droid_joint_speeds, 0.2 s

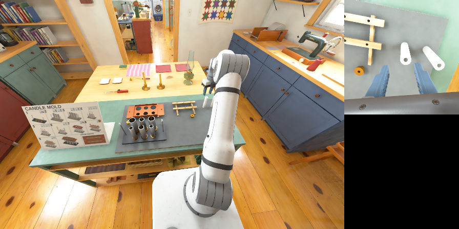R joints 19 45 74 0 62 -34, 676 -215 173, 0 0 -100, 25 -97 0, 42. Torso joints 511. Base. Head -7 49. Camera 1 140 739, 65 -8 -75, -12 -99 0

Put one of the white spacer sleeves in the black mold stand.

[0.02, 0.11, -0.02, 0.00, -0.10, -0.02, 0.62, 0.000, 0.000, 0.000, 0.00, 0.00, 0.00]
